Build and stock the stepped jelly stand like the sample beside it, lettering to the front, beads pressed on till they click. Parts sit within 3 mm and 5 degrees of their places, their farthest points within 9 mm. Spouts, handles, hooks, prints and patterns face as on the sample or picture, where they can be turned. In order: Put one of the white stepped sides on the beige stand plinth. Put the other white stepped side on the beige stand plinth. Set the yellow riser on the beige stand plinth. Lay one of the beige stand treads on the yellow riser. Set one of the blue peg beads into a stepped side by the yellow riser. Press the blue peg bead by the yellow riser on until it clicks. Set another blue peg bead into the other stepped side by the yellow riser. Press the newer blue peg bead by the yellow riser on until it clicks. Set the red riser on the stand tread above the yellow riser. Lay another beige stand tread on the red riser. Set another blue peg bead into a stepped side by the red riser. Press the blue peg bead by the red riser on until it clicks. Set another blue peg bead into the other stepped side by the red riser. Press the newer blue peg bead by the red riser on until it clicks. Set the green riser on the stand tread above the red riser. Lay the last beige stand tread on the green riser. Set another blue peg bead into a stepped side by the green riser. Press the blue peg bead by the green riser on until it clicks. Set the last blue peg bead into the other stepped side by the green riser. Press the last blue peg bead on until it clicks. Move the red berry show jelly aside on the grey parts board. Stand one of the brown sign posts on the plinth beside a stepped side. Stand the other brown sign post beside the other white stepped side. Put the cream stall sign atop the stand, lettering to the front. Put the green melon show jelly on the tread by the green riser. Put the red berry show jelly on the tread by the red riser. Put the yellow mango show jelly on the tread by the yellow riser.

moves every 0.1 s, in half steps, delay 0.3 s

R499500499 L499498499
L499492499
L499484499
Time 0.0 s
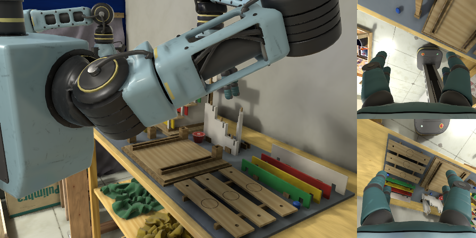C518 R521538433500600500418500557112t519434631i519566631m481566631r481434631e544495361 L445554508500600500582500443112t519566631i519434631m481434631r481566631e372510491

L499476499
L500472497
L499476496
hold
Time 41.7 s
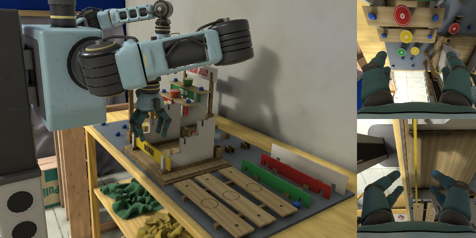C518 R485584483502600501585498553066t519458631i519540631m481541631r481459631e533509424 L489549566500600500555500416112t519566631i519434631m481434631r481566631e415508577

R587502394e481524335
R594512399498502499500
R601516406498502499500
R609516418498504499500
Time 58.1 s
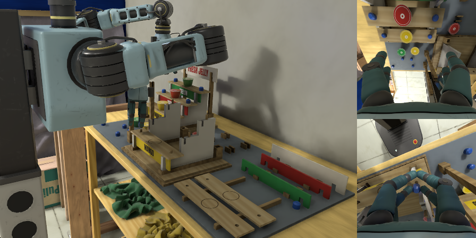C518 R469587508492600498479500598000t518494630i519507630m481516631r481484631e522516452 L489549566500600500554500416112t519566631i519434631m481434631r481566631e415509577

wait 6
R502502496
R501506498498500499500
R501510498
R499512497
R499512497
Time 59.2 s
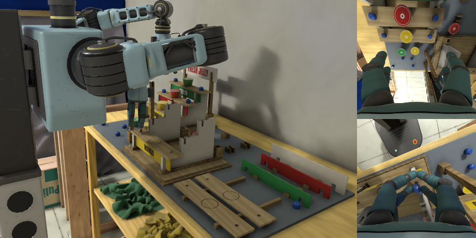C518 R469587508492600498479500598000t518494630i519507630m481516631r481484631e522516452 L489549566500600500555500416112t519566631i519434631m481434631r481566631e415509577

R499512497
R499512497
R499510497
R499510497
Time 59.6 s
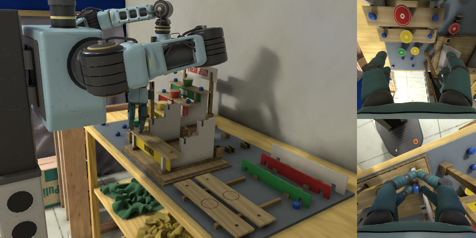C518 R469589509492600497479501598000t518494630i519507630m481516631r481484631e522517453 L489549566500600500555500416112t519566631i519434631m481434631r481566631e415509577

hold
hold
hold
Rt500501499i500497499
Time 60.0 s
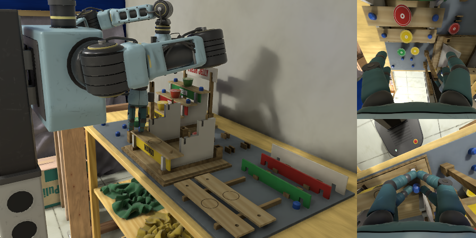C518 R469591509492600497479501598000t518494630i519507630m481516631r481484631e522518453 L489549566500600500555500416112t519566631i519434631m481434631r481566631e415509577

R500498496t500497500i500502500m500498499r500503499
Rt500490501i500508501m500501500r500499500
R500494496t500487501i500512501m500504500r500496500
R499480497
R499466497m500503500
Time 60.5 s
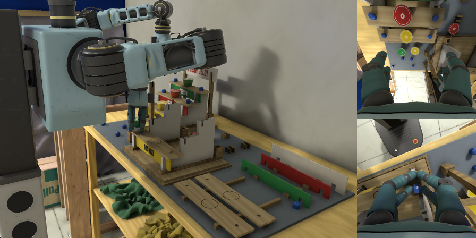C518 R469591508492600497479501598002t518491630i519509630m481517631r481484631e522518453 L489549566500600500555500416112t519566631i519434631m481434631r481566631e415509577

R499470497m500501500
R499482497
R501494498498500499500
R501498498
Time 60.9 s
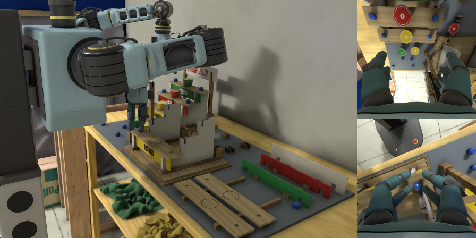C518 R469587508492600497479501598022t518481631i519519631m481520631r481480631e522516453 L489549566500600500554500416112t519566631i519434631m481434631r481566631e415509577

hold
Rt500505500i500494500m500495500r500505500
R497498497
Rt500505500r500505500
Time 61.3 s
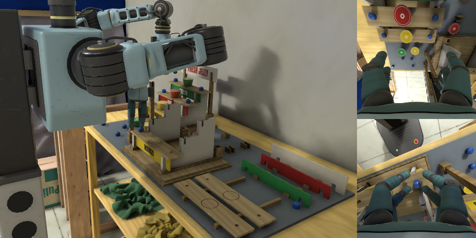C518 R470586508492600496479502598023t518481631i519519631m481520631r481480631e522516453 L489549566500600500555500416112t519566631i519434631m481434631r481566631e415509577

Rt500506500i500494500m500495500r500505500
R499498497t500506500i500494500m500495500r500505500
Rt500506500i500494500m500495500r500505500
Rt500506500i500494500m500495500r500505500
